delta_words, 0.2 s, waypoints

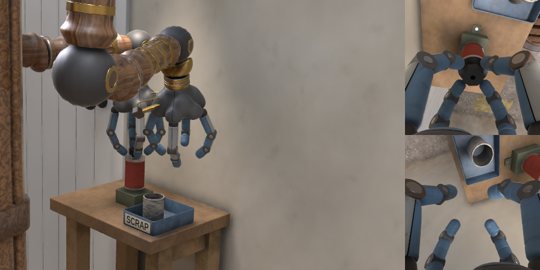R -31 442 1601, 8 95 30, 16 -31 94, 74, tips 0 -47 179, 46 0 178, 0 46 179, -46 0 179. L -157 494 1777, 0 100 0, 25 -1 -97, 44, tips 0 32 179, 32 0 179, 0 -32 179, -32 0 178. Camera 1450, 1 24 97, 100 -5 0

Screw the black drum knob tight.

R right 0t500500500i500500500m500499500r500500500 L left 1 ccw 23 close 1t500500500i500500500m500500500r500501500
